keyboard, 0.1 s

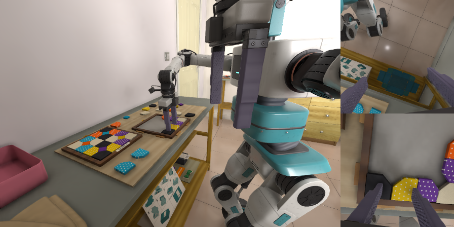R -4 336 737, 7 99 13, 45 -15 88, 62. L 110 99 294, 0 100 0, 3 0 -100, 128. Base. Camera 1180, -1 34 94, 100 4 0

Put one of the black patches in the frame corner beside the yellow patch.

R> a1 r3 s1 k1
